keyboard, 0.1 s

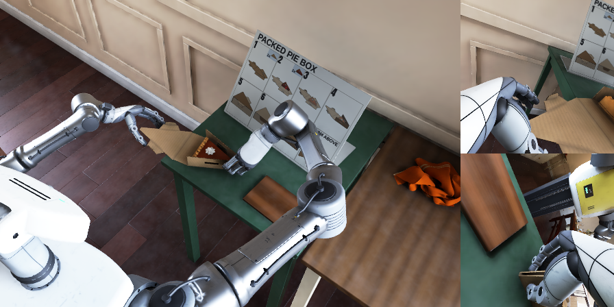R 38 1033 742, -43 84 32, -56 2 -83, 22, tips 15 30 133, 26 64 135, 7 73 137, -12 83 132. L -248 1071 900, 67 62 -41, -44 -12 -89, 87, tips 10 0 134, 25 -103 135, 6 -103 135, -11 -103 131. Camera 1060, 1 80 60, 100 -1 0

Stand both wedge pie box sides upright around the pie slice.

R> x2
